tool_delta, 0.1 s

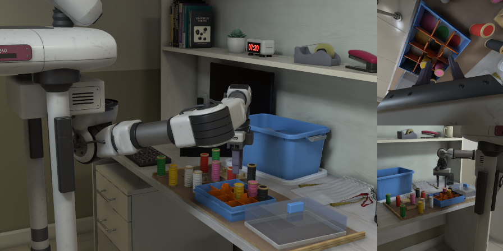R 154 458 1487, 1 100 0, 28 0 96, 41. Base. Camera 579, 0 22 98, 100 -1 0

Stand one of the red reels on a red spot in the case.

R516549500500500500500
